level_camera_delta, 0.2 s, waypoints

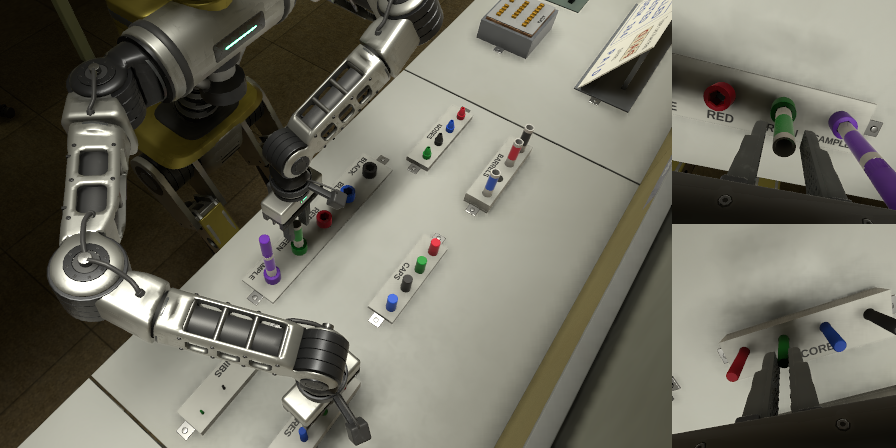R -20 818 202, -1 100 0, -67 -1 -74, 11. L -74 816 523, 0 100 0, -59 0 -80, 33. Base. Camera 906, 0 84 54, 100 0 0

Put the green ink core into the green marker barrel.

R499463504500500500498 L502472502500501500500 B500500500
